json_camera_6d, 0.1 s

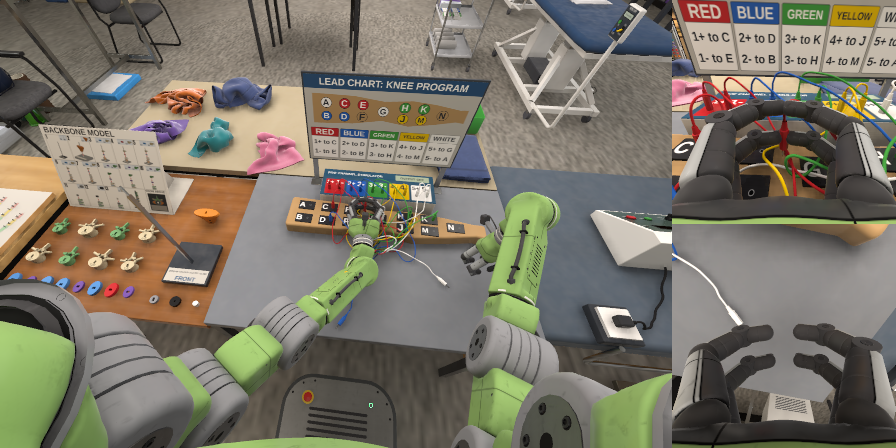R 409 121 766, 0 57 82, 98 -17 12, 19, tips 19 -18 130, 18 17 131, -18 18 131, -18 -18 131. L 98 -76 884, 11 -81 57, 99 10 -6, 0, tips 19 5 130, 18 -5 132, -18 -9 129, -18 10 129. Base. Camera 1541, 0 -58 -82
{"right": {"position": [0.409, 0.121, 0.766], "rotation": [-0.210, -0.803, 0.557, 0.978, -0.174, 0.118], "gripper": 0.019, "thumb": [0.019, -0.018, 0.130], "index": [0.018, 0.017, 0.131], "middle": [-0.018, 0.018, 0.131], "ring": [-0.018, -0.018, 0.131]}, "left": {"position": [0.098, -0.076, 0.884], "rotation": [0.003, -0.578, -0.816, 0.993, 0.095, -0.064], "gripper": 0.000, "thumb": [0.019, 0.005, 0.130], "index": [0.018, -0.005, 0.132], "middle": [-0.018, -0.009, 0.129], "ring": [-0.018, 0.010, 0.129]}, "base": [0.000, 0.000, 0.000]}

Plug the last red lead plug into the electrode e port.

{"right": {"position": [0.409, 0.121, 0.766], "rotation": [-0.210, -0.803, 0.557, 0.978, -0.174, 0.118], "gripper": 0.019, "thumb": [0.019, -0.017, 0.131], "index": [0.018, 0.017, 0.131], "middle": [-0.018, 0.018, 0.131], "ring": [-0.018, -0.018, 0.131]}, "left": {"position": [0.088, -0.079, 0.884], "rotation": [0.001, -0.577, -0.816, 0.993, 0.095, -0.065], "gripper": 0.000, "thumb": [0.019, -0.012, 0.115], "index": [0.018, 0.023, 0.106], "middle": [-0.018, 0.017, 0.109], "ring": [-0.018, -0.015, 0.110]}, "base": [0.000, 0.000, 0.000]}
